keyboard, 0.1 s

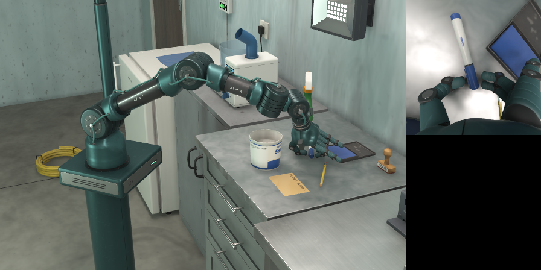R 359 892 1742, 32 90 30, 90 -18 -40, 30, tips 0 -26 128, 35 99 132, 12 22 131, -12 23 130, -35 103 129. Camera 900, -1 42 91, 100 3 0

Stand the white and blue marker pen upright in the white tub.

> d1 w1 x5 thumb 0 3 0 middle 0 -4 -1 ring 0 -3 0
